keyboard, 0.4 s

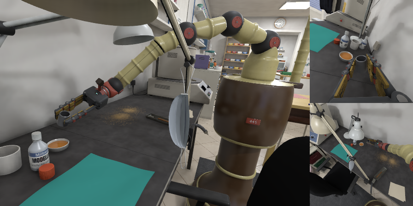R -310 241 575, -47 29 -83, -84 -44 32, 36. Camera 313, 2 28 96, 100 -8 0

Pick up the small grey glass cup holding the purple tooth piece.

> a2 r3 s14 i10 q6 j12 x10
